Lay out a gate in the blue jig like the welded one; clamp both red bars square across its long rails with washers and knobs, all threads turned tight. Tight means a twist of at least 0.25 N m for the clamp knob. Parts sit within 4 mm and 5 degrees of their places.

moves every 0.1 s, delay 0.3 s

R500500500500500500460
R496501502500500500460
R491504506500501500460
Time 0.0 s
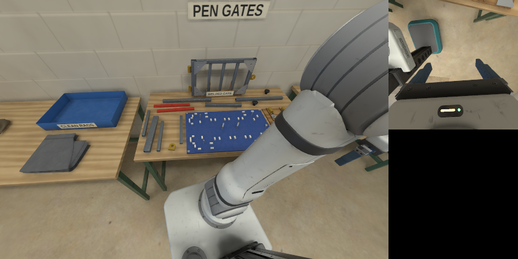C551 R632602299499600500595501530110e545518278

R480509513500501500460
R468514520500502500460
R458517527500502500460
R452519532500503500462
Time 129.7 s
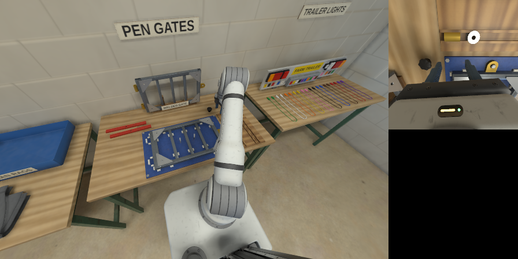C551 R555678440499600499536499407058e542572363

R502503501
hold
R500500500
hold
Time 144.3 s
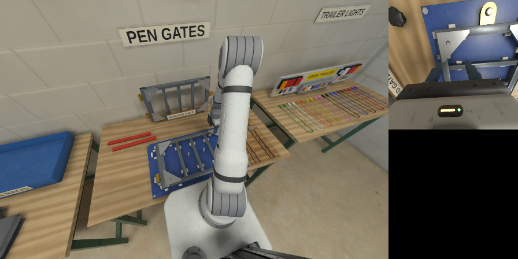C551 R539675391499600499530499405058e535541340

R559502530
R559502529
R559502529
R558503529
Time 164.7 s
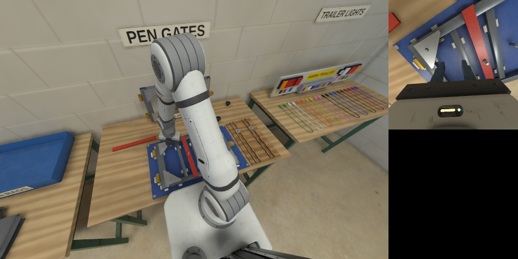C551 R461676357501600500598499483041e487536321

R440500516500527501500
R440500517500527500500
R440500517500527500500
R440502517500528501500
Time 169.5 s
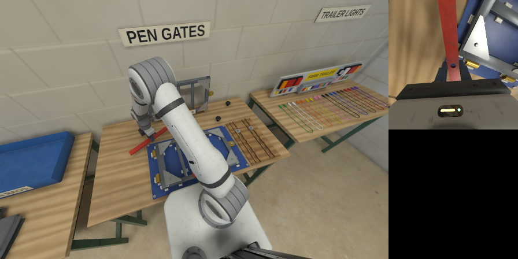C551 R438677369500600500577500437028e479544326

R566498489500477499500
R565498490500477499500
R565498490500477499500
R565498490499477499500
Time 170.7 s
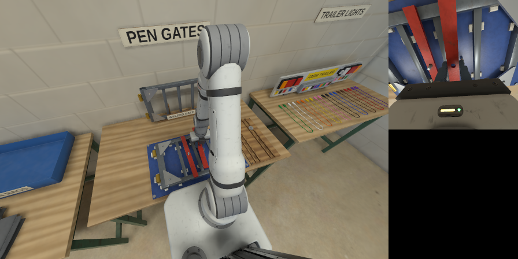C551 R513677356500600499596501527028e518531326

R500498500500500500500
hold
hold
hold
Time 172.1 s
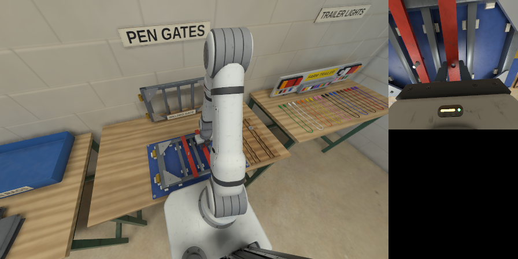C551 R517682356500600499595500531028e519534331

R500508499
R500505499
R500503500
R500502501
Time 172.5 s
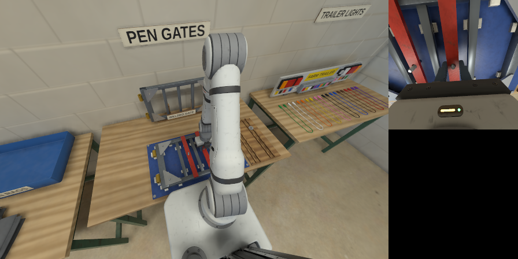C551 R517687355500600499595500531028e519538336

hold
R500499500
hold
hold
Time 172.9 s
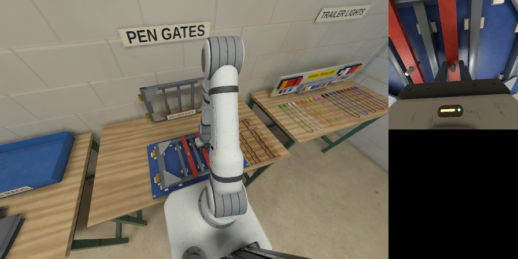C551 R517689356500600499595500531028e518539338

R500501499500500500510
R500501499500500500509
hold
R500500500
R500496500
R500489500
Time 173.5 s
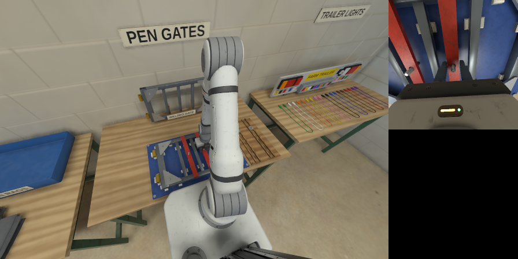C551 R517689356500600499595500531037e518539338

R504478502500498500500
R511467505500495500500
R524467513500489500500
R541479522500480500500
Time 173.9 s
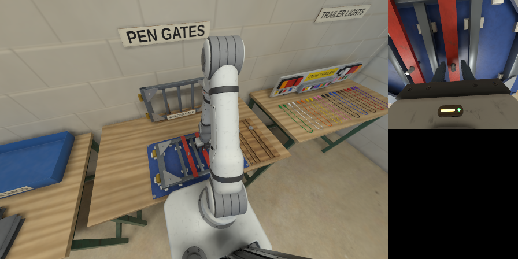C551 R517687356500600499595500531037e519536334

R553491530500475500512
R557498532500473500500
R557499532500472500500
R558500531500472499500
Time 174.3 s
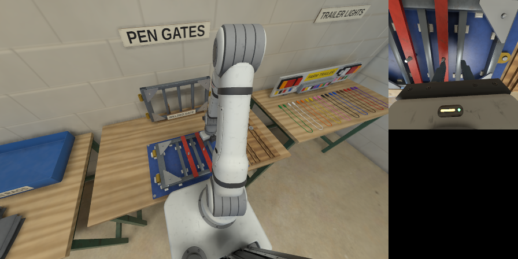C551 R529676363500600500587501550037e530531328

R558501532500472499500
R558501532500472499500
R557501532500472499500
R557501531500472499500
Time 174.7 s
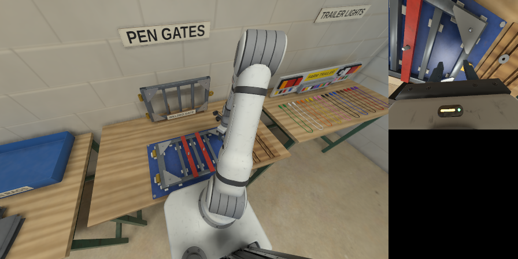C551 R552675376499600499561501579049e543536332

R557501531500472500500
R557500532501472500500
R557501532501473499500
R557503531500473499500
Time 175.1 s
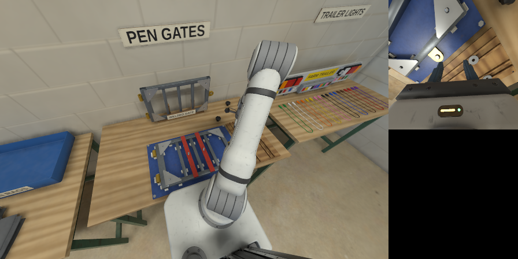C551 R576676389499600499525501597049e555544338

R551509528500475499500
R542517524501479500500
R527520516501486500500
R513517508
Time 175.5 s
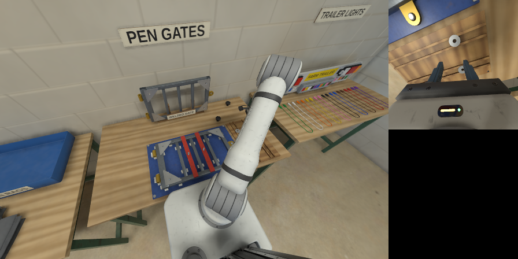C551 R600677402499600499486501599049e567557343

R504511502500498499500
hold
hold
hold
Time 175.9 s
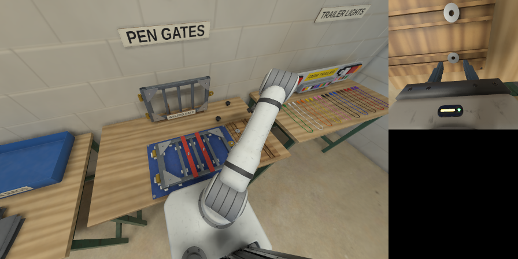C551 R610684407499600499470500595049e572566347

hold
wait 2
R500500500
hold
hold
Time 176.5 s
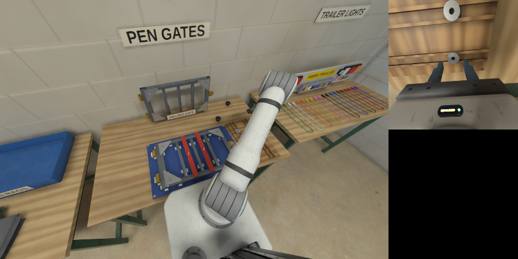C551 R610685407500600499469501595049e572566347

R500505500
R500511500
R500519500
R500523500
R500519500
R500512500
R500505500501500500500
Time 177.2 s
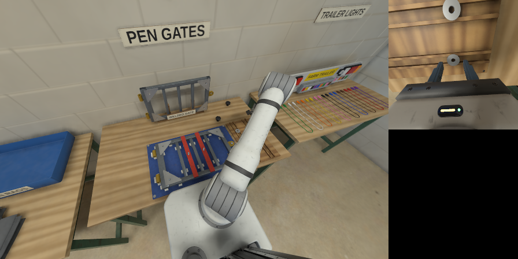C551 R610690407499600499469501595049e573570349

hold
hold
R500499500500500500460
R500499500500500500460
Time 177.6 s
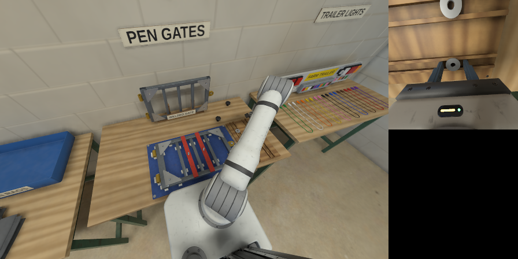C551 R610695407499600500469500595049e574572350

R500500500500500500460
R500500500500500500461
hold
hold
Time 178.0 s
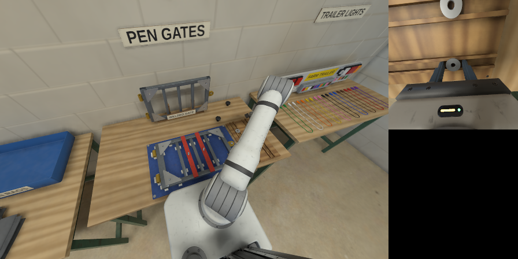C551 R610695407499600500469500595036e574572350

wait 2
R500493500
R499485499500501500500
R492471496500504500500
R483463491500508500500
R468465482500515500500
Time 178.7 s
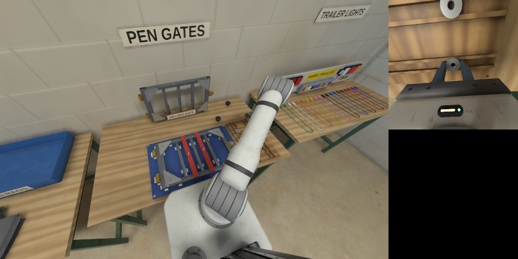C551 R609694407499600500469500595035e573571350

R456476475500521500500
R447487471499525500500
R445495470499526501500
R444499469500527501500
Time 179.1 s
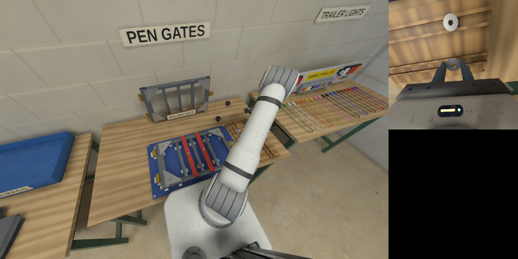C551 R600680402500600500485500599035e565555343

R445500469500527501500
R445500469499527500500
R445500469499527500500
R444500469500527501500
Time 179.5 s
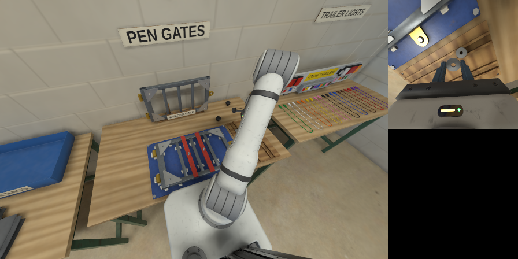C551 R577678389500600500523500597035e553543337

R444500469500527501500
R445500469500527501500
R445500470500527501500
R445500470500527501500
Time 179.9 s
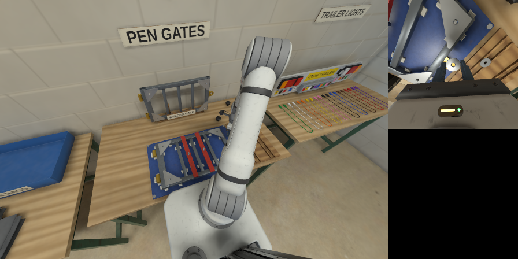C551 R555678377500600500558500582035e541536333

R446500470499526500500
R452501474499523500500
R461502479500519501500
R474503486500513501500
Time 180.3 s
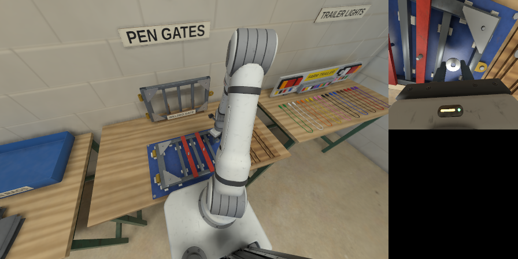C551 R532678364500600500584500554035e528532329

R485503492500508501500
R493502497
hold
hold
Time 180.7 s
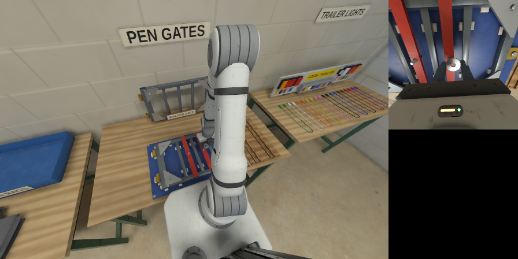C551 R518679356500600499595500532035e520531328

hold
hold
hold
hold
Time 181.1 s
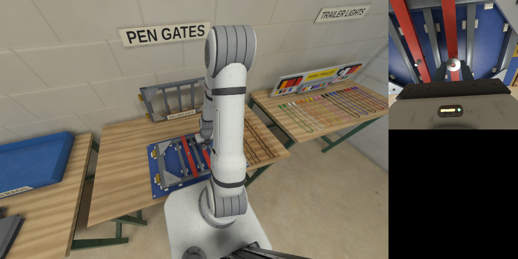C551 R517679356500600499595500531035e520531328

R500503500
R500506500
R500507500
R500507500
R500506500
R500507500
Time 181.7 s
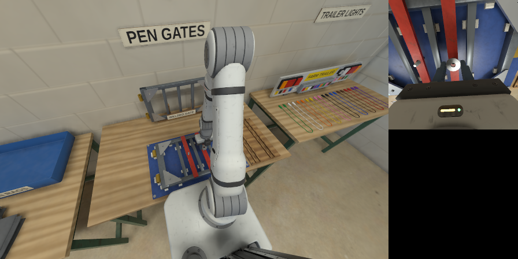C551 R517681355500600499595500531035e520533330

R500509500
R500511500
R500509500
R500507500
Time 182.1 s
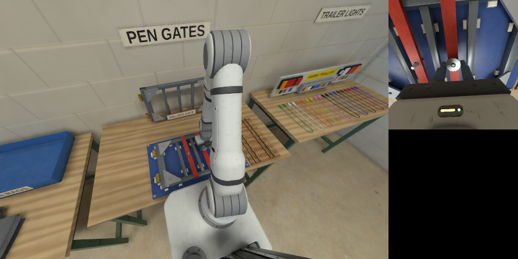C551 R517684356500600499595500531035e519535333

R500504500
R500502500
hold
hold
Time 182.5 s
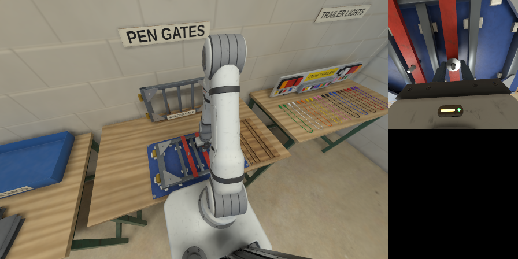C551 R517687356500600499595500531035e519538336

R500501500500500500510
hold
hold
hold
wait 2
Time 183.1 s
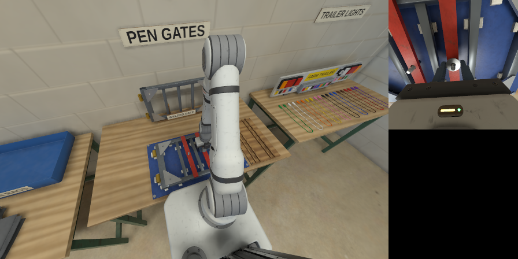C551 R517688356500600499595500531042e519538337

R500496500
R500489500
R506482503500496500500
R516475510500489500500
R530477520500481500500
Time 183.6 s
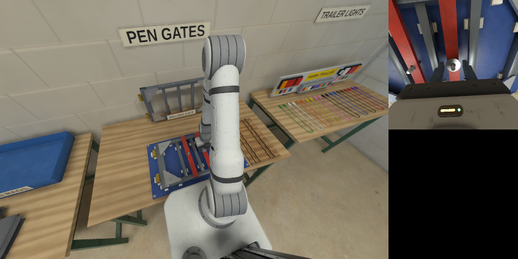C551 R517687356500600499595500531045e519536335

R542485528500472500500
R550494533500467499504
R552499535500465499500
R552500535500464499500
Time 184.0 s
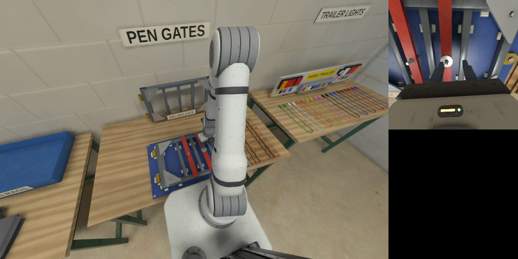C551 R525678361499600500587501549045e527532329

R552500534500464500500
R552500535500464500500
R552501535500464499500
R552501535500464499500
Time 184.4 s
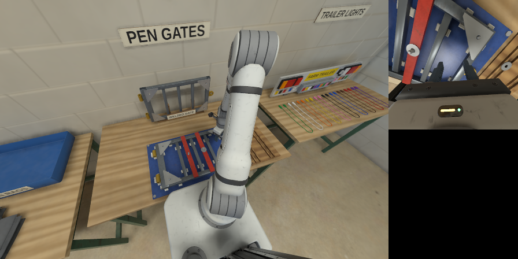C551 R546677375499600499553501585049e539537334

R551502535501465499500
R547506532501468500500
R539513526500473500500
R527516518500481499500
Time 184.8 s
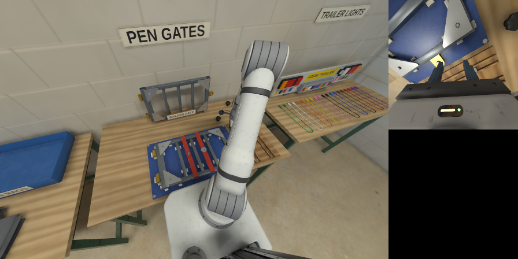C551 R568677390499600499505501600049e551544340

R514515509501490499500
R504509503
R500504500501499500500
hold
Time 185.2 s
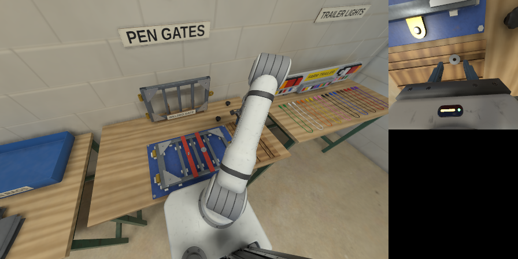C551 R582683399499600499471501596049e558553345

R500500500
hold
hold
hold
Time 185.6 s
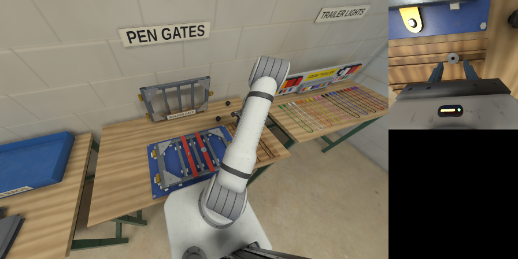C551 R583684400499600500469500595049e558554346

hold
R500505500
R500511500
R500519500
R500523500
R500520499
R500512500
hold
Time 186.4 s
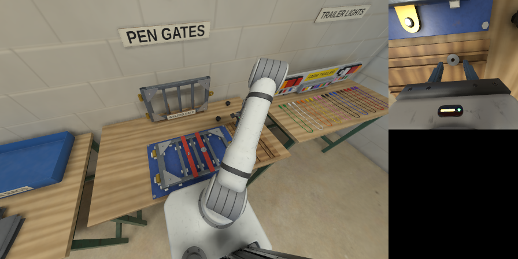C551 R583690400499600500469500595049e560558349

R500502500
hold
R500502500500500500460
R500502500500500500460
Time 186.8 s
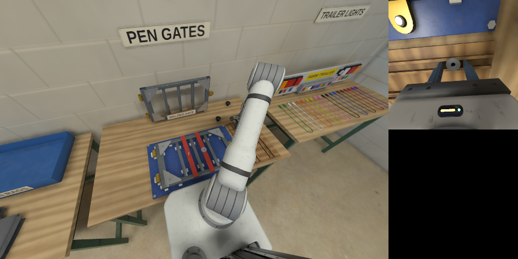C551 R583694400499600500469500595049e560560350

R500502500500500500460
R500502500500500500460
hold
hold
hold
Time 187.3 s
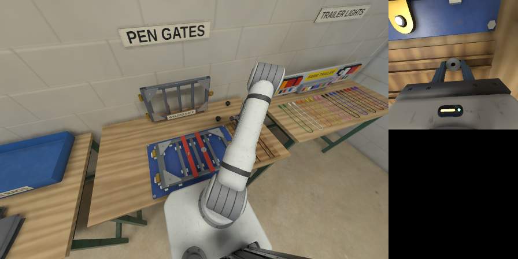C551 R583694400499600499469500595035e560560350

hold
R500495500
R499487499500501500500
R494472496500504500500
R485462491500507500500
R470464482500514500500
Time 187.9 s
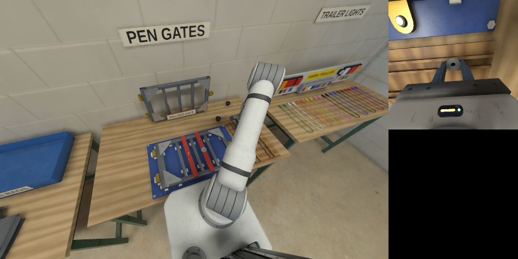C551 R582692400499600499470500595035e559559349

R456474475500521500500
R449486470499525500500
R446495469499527500500
R446499469500527501500
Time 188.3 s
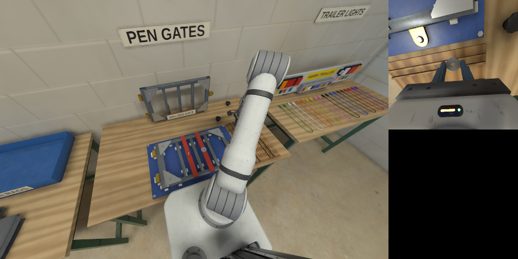C551 R571679393500600500489500599035e551546341

R446500469500527501500
R446500468500527501500
R445500468499527500500
R445500468499527500500
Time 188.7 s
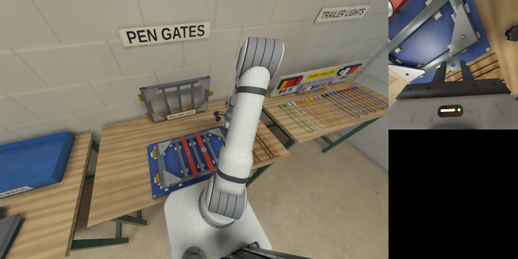C551 R549677381500600500527500596035e539538335

R446500469500527501500
R446500469500527501500
R446500469500527501500
R445500469500527501500
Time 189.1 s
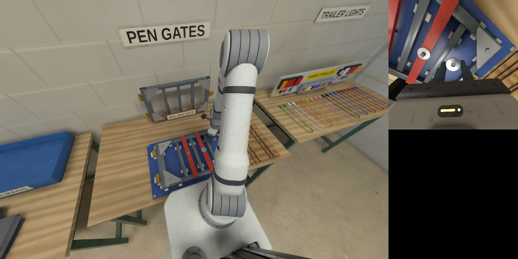C551 R527677367501600499561500579035e526533330

R447500469500527501500
R453501473499524501500
R461502478499519501500
R474503486500513501500
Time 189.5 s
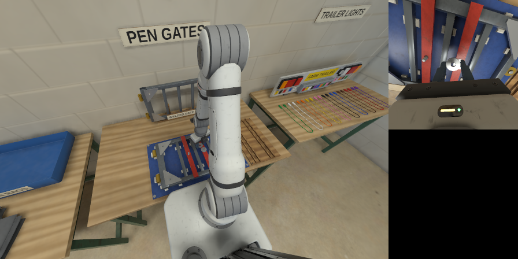C551 R507677356500600500584500554035e516531326

R485504492500508500500
hold
R498501500
hold
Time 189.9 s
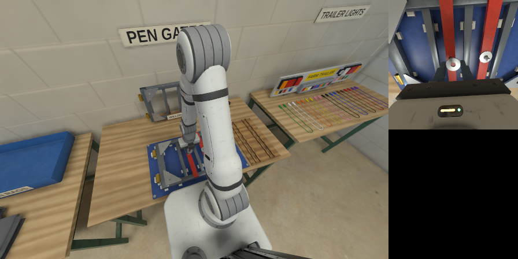C551 R493678348500600499595500531035e504531322

hold
hold
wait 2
R500503500
R500506500
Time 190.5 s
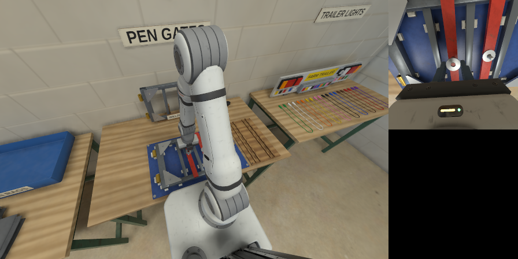C551 R492679348500600499595500531035e504531323

R499507500
R500506500
R500506500
R500507500
R500509500
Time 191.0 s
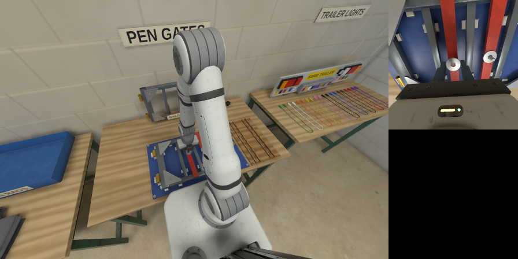C551 R492681348500600499595500531035e502533325

R500511500
R500509500
R500506500
R500504500
